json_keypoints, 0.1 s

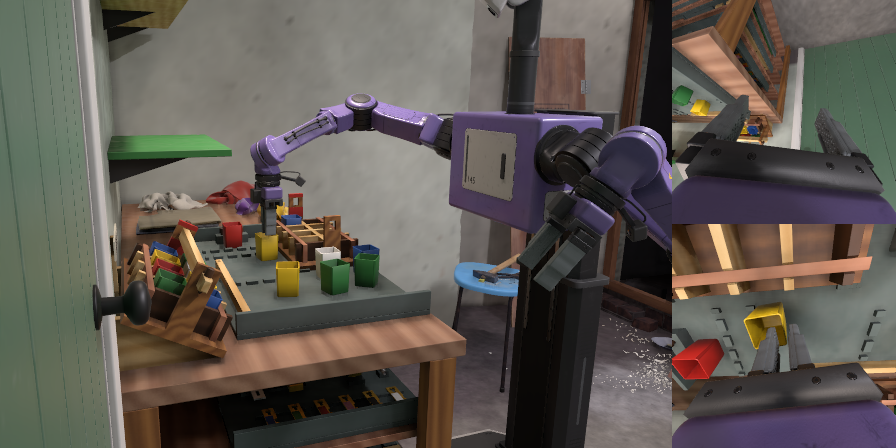R 564 -362 101, 0 -3 -100, -9 100 -3, 18. L 340 446 210, 52 -24 -82, 42 91 0, 94. Base. Camera 920 1124 470, -34 -91 -23, -94 35 1
{"right": {"points": [564.2, -358.8, 221.4, 566.2, -381.1, 102.0, 562.7, -343.7, 100.9]}, "left": {"points": [278.2, 474.8, 308.3, 364.1, 497.6, 209.6, 316.0, 394.2, 209.6]}, "base": [0.0, 0.0, 0.000]}

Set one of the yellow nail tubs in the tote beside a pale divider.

{"right": {"points": [562.3, -359.5, 199.3, 564.4, -381.8, 79.9, 560.9, -344.4, 78.8]}, "left": {"points": [277.8, 474.7, 308.5, 363.8, 497.5, 209.8, 315.6, 394.2, 209.8]}}
